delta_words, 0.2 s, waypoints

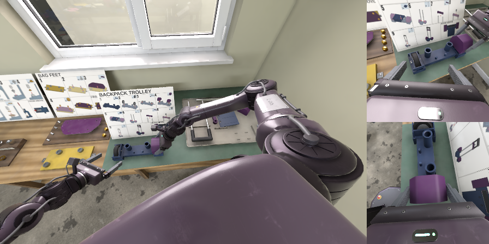R -148 647 304, -57 82 -6, -11 -1 99, 88. L -355 584 195, 27 60 75, 94 0 -34, 110. Base. Head -30 54. Camera 710, 0 81 58, 100 0 0

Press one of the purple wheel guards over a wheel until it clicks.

R right 1 down 5 tipaway 0 close 10 L right 0 B500500500 E501500
